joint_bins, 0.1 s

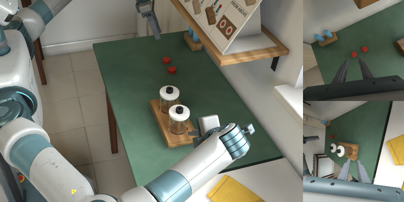R joints 103 68 -93 90 -44 81 -158, 580 -344 944, 0 71 -71, 1 -71 -71, 26. L joints 103 52 -83 105 91 -87 35, 653 281 946, 32 -12 -94, -31 -95 1, 42. Torso joints 520. Base. Camera 251 -992 1720, 21 72 -66, 96 -27 1

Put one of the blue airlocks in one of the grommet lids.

128 128 128 128 128 128 128 51 126 124 128 116 126 129 123 84 128 128 128 128
